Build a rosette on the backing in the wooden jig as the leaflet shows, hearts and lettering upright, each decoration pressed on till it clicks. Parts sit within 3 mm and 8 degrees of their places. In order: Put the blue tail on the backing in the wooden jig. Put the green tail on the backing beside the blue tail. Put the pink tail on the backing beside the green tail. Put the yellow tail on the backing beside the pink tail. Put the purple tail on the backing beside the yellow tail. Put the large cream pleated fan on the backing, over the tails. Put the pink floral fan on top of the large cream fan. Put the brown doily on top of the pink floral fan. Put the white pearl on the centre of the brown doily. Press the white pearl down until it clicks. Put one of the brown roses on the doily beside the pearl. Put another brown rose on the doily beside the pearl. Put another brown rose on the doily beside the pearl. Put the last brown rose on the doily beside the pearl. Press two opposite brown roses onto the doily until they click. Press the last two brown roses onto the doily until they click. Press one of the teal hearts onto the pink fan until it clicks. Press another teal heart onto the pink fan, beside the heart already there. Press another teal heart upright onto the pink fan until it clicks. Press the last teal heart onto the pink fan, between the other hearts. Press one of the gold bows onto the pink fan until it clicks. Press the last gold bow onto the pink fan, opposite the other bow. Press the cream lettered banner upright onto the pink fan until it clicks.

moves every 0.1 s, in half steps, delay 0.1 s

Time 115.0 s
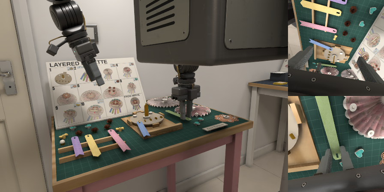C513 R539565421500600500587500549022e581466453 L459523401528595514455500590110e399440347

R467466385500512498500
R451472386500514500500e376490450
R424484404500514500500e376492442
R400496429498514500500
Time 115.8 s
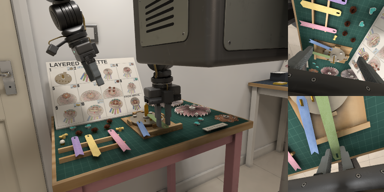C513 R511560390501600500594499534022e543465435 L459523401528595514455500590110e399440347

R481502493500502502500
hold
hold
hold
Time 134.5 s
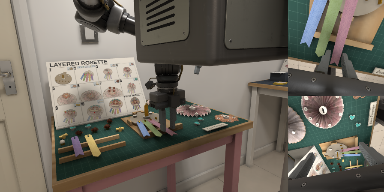C513 R544523443472595486545500410110e624449452 L516562390499600500589501545027e462466398

L393470446
L386480442e393474456
L386490442
L388502443500502500500
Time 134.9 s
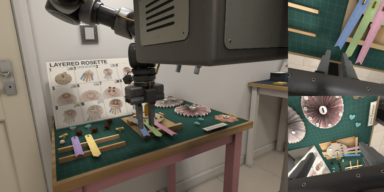C513 R544522443472595486545500411110e624449452 L495556380500600500589500545027e443460392

L390514443
L397520447
L410518454
L433514464
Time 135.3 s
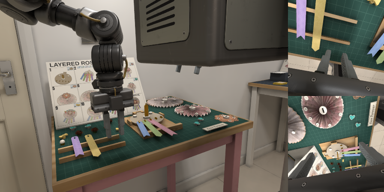C513 R544522443472595486545500410110e624449452 L473558369500600500590500544027e419463376

L456510477
L476506488
L489502495
hold
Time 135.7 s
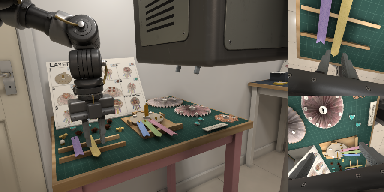C513 R544522443472595486545500410110e624449452 L463560363500600500590500544027e408465364

hold
hold
L502512500e505504505
L502524500
L500534500
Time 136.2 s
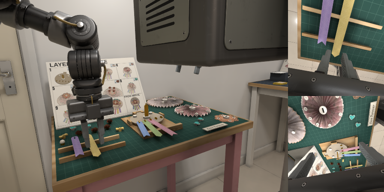C513 R544522443472595486545500410110e624449452 L462561363500600500590500544027e408465363

L500534500
L500524500
L500512500
hold
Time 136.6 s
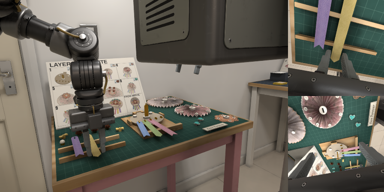C513 R544522443472595486545500410110e624449452 L462567363500600500590500544027e408470363

L500502498
hold
L500500500500500500484
hold
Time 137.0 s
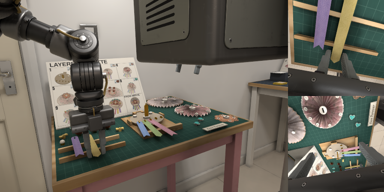C513 R544522443472595486545500410110e624449452 L462568363500600500590500544027e408471363

hold
hold
hold
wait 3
L511488505
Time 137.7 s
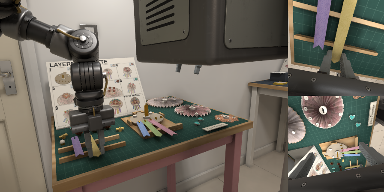C513 R544522443472595486545500410110e624449452 L462568363500600500590500544021e408471363

L529478515500498500500
L564478534498496500500
L597484550498494500500
L617488560500494502500e628492612
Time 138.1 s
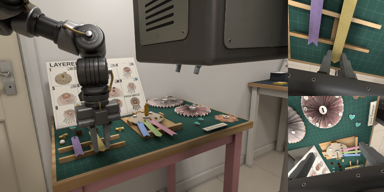C513 R544522443472595486545500410110e624449452 L468565366500600500589500545021e414469370

L623490562500494500500e633488597
L625490562500494500500
L623490562500494500500
L625490562500494500500
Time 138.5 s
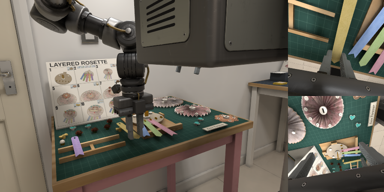C513 R545523444472595486545500410110e624449452 L493563379499600499587501549021e440467390

L621492561500494498500
L610494555500494498500
L592498546
L561508531502498499500
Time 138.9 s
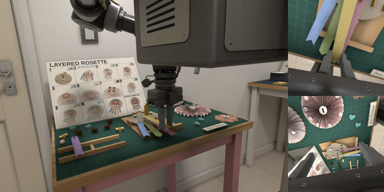C513 R544522443472595486545500410110e624449452 L517561391499600499585501553021e463467398

L533516516502498499500
hold
L500504502
L498500501
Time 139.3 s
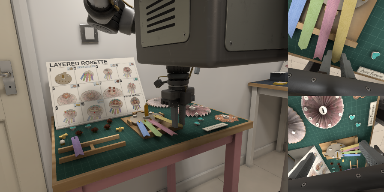C513 R544522443472595486545500410110e624449452 L526563395500600499584500554021e471469400

hold
L500500500
L500502500
L500506500
L500508500
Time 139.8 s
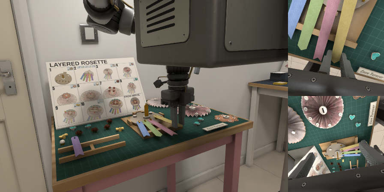C513 R544522443472595486545500410110e624449452 L526563395500600499584500554021e471469400

L500508500
L500508498
L500508498
L500508498
